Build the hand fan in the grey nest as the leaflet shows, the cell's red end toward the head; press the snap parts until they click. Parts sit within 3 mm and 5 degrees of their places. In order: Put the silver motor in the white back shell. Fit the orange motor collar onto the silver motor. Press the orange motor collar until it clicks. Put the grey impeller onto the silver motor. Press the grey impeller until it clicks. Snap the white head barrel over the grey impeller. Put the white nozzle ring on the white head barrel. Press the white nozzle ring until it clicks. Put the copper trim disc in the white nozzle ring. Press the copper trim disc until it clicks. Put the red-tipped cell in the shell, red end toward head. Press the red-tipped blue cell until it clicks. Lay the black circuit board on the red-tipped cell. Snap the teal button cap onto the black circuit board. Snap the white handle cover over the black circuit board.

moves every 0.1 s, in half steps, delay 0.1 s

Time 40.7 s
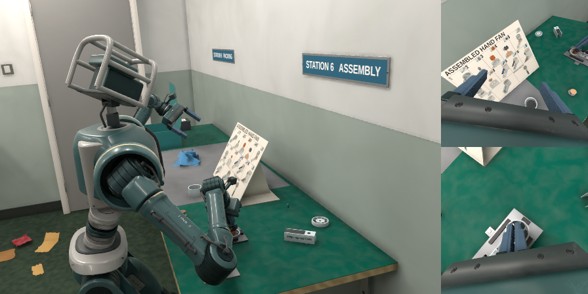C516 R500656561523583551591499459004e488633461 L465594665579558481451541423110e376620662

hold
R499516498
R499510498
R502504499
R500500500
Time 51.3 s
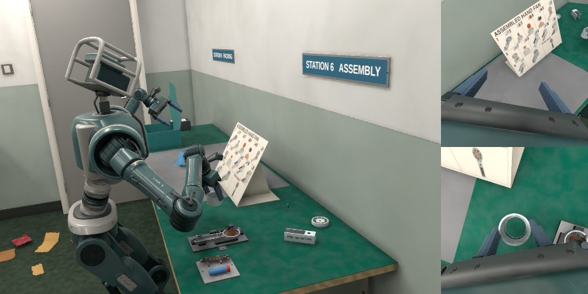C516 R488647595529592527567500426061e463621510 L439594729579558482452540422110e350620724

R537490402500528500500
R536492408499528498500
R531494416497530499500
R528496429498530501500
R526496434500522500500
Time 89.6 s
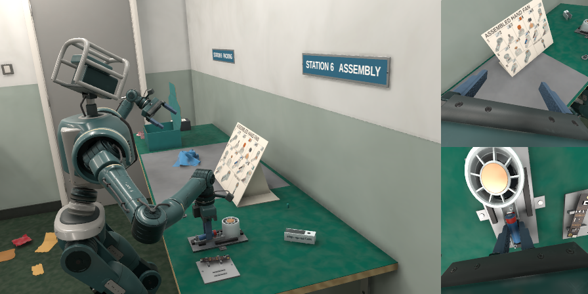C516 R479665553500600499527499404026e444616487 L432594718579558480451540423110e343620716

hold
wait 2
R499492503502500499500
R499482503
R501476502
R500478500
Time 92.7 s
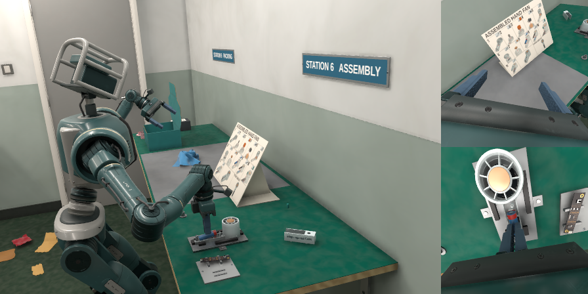C516 R479661553502600500526499404004e444615487 L432594719579558480451541423110e343620716

R500522500
hold
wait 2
R500526500
R500532500
R500538500
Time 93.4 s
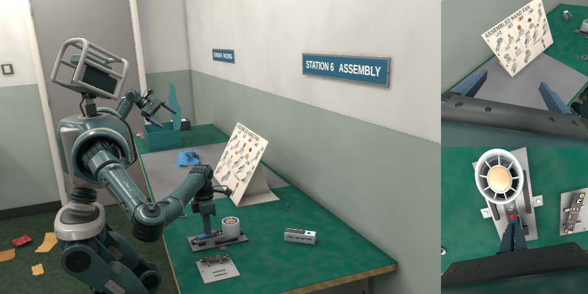C516 R479661553502600500526499404004e444615487 L432594719579558480451541423110e343620716

R500542500
R500544500
R500542500
R504504500501500502500
hold
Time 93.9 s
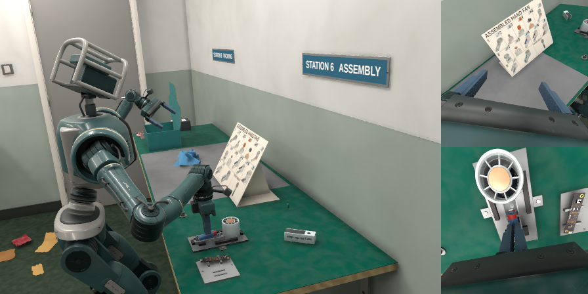C516 R479661553503600500526499404004e444615486 L432594719579558480451540423110e343620716

R504506500500500500500
R500506500
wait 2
R500508500
R499510498
R497510499
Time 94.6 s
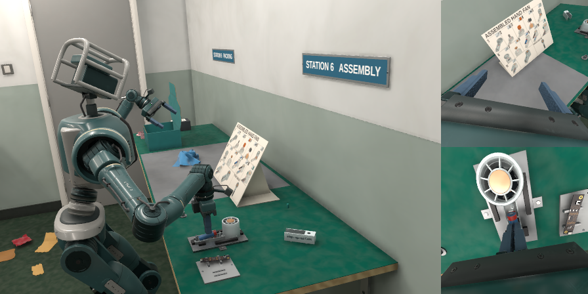C516 R479661553503600500526499404004e444614486 L432594719579558480451540423110e343620716

hold
R495510498
hold
R495510498
hold
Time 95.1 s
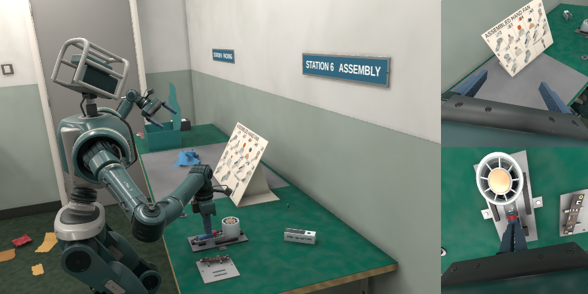C516 R479661553504600500526499404004e444614486 L432594719579558480451540423110e343620716

hold
R495508498504500494500
R492506497506502484523
R492504497508502479500
R495502498506502480500
R498498501505500487500
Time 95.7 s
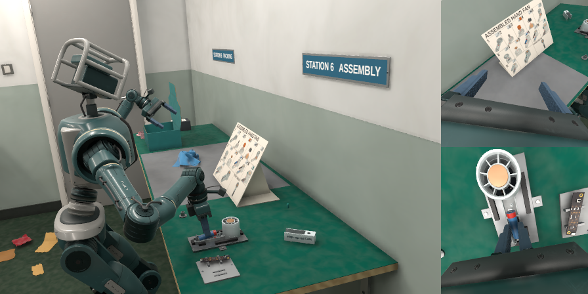C516 R478661553518598505525500403024e439611481 L432594718579558480451540423110e343620716

R500498500
R500500500500500500500
R500502500
R503508501
R503516501
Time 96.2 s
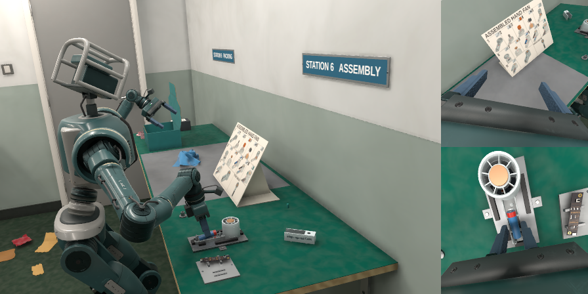C516 R478662553520598505525500403027e438611481 L432594719579558480451540423110e343620716

R503518501
R503516501
R503510501
hold
hold
R500504500500500500473
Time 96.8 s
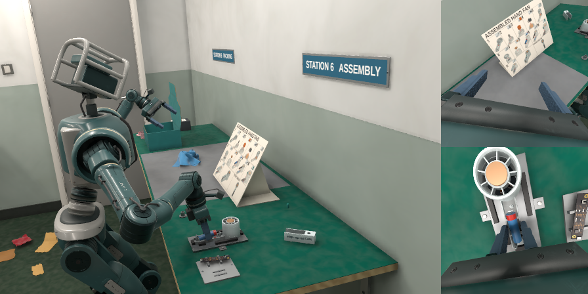C516 R479664553520598505525500403027e438612481 L432594719579558480451540423110e343620716

hold
hold
R500504500
hold
hold
R500498500497500512500
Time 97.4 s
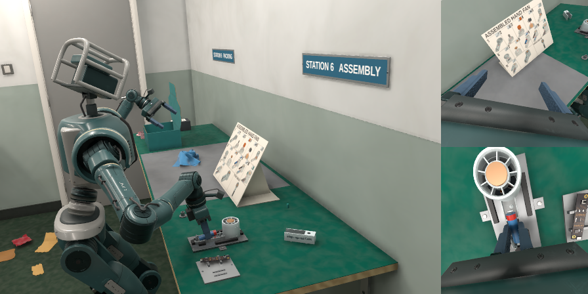C516 R479664553520598505525500403017e438612481 L432594719579558480451540423110e343620716

R500494500495500522500
R500490500493498528500
R499488498492498526500
R498490501
R500496500498500505500
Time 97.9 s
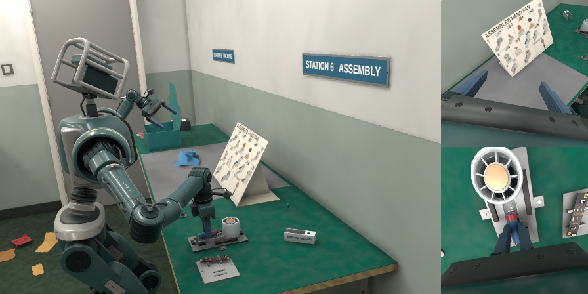C516 R479662553501600501526501403017e444615486 L432594719579558480451540423110e343620716

hold
R500500500
hold
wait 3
R498502501
R498508501
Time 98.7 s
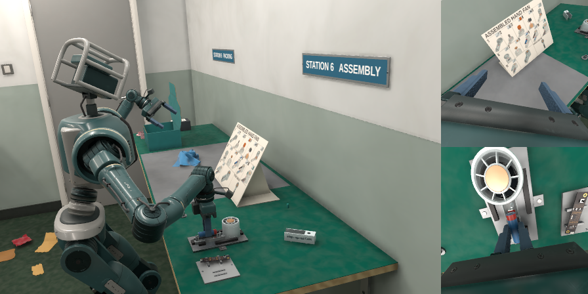C516 R478662553500600500526500403017e444615487 L432594719579558480451540423110e343620716

R500514500
R500516500
R500514500
hold
R500508500
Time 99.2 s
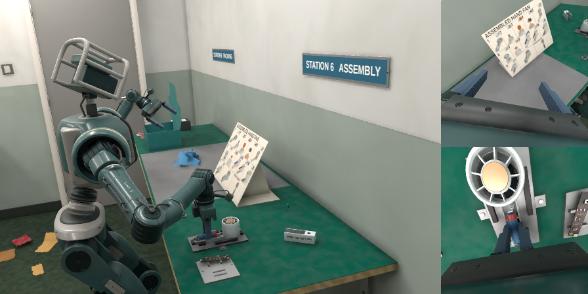C516 R478665553500600500526500403017e443616487 L432594719579558480451540423110e343620716

hold
hold
R500504500
R500502500498500501510
hold
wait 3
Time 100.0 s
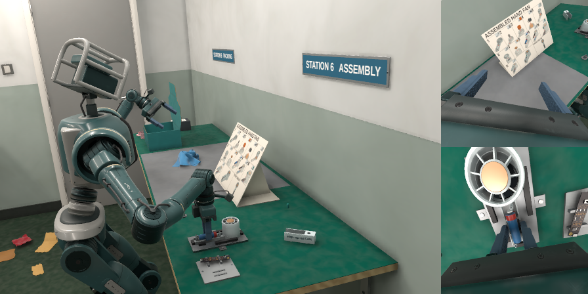C516 R478665553500600500526500403027e444616487 L432594719579558480451540423110e343620716

hold
R501492502
R501484502502500499500
R502480499
R502482499
R500488500499500498500
hold
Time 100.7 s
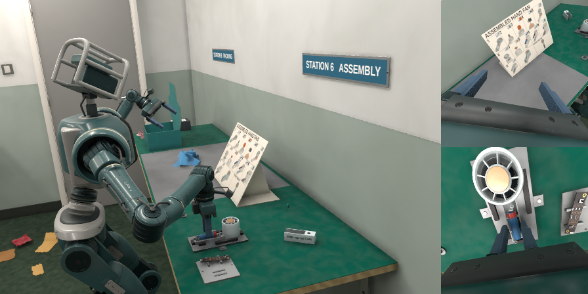C516 R479661553500600500526500403027e444615487 L432594719579558480451540423110e343620716

hold
R502500499500500500480
hold
R500500500
hold
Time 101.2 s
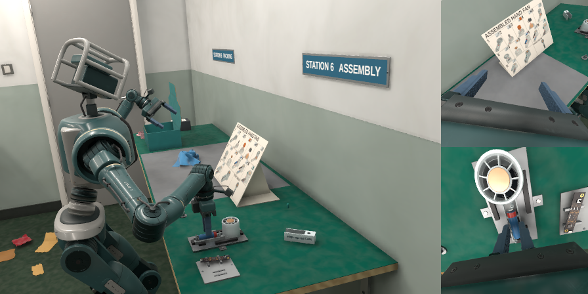C516 R479661553501600500526500403011e444615487 L432594719579558480451540423110e343620716

hold
hold
hold
R500504500
R500508500
R500508500
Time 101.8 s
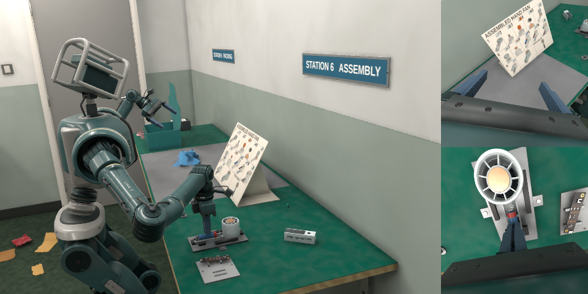C516 R479661553501600500526500403004e444615487 L432594719579558480451540423110e343620716

R500508500
R500510500
R500514500
hold
hold
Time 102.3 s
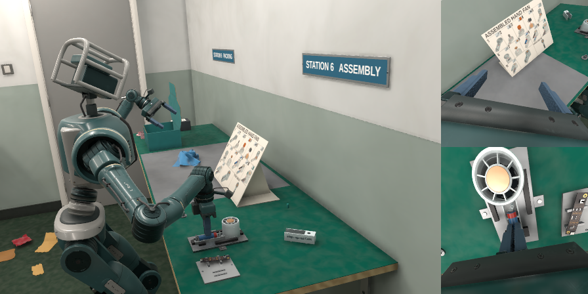C516 R479663553501600500526500403004e444615487 L432594719579558480451540423110e343620716

hold
R500510500
R500516500
hold
hold
